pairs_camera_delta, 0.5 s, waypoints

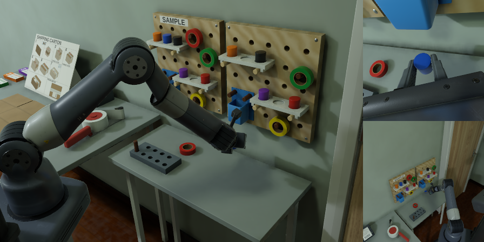R 174 71 1255, 27 12 95, 96 9 -28, 31. Camera 793, -8 -87 -48

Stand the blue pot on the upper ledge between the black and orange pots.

position x=-18 y=-156 z=-121 rotation rx=+0.0 ry=+10.3 rz=+6.3 grip=-31
